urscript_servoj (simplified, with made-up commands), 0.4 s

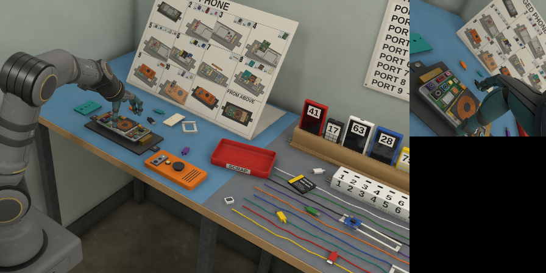R joints 27 16 45 109 -44 30 46, 527 93 57, 1 -3 -100, 100 0 1, 81, tips 13 -8 104, 18 86 105, 4 88 105. Torso joints 404. Base. Camera -313 -739 804, 69 45 -56, 58 -81 7
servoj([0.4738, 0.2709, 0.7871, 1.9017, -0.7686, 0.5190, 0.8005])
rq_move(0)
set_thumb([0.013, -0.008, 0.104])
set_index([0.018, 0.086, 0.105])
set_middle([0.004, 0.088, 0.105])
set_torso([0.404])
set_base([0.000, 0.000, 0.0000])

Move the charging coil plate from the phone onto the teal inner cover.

rq_move(81)
set_thumb([0.013, 0.007, 0.105])
set_index([0.018, 0.072, 0.105])
set_middle([0.004, 0.075, 0.105])
set_base([0.000, 0.000, -0.0001])
